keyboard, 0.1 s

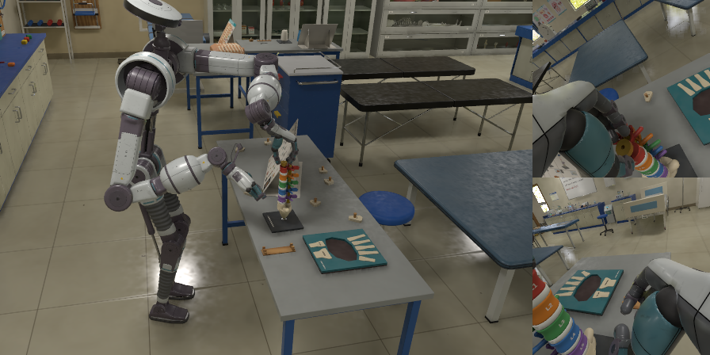R 19 1034 1818, 67 71 21, 29 1 -96, 7, tips 24 39 134, 27 78 136, 9 54 92. L 105 890 1872, 0 100 -1, -93 0 -37, 30, tips 22 -33 153, 34 -83 155, 9 -83 155. Base. Camera 1210, 2 46 89, 100 -3 0

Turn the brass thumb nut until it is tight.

L> f2 x11 thumb 0 -2 0 index 0 2 0 middle 0 2 0
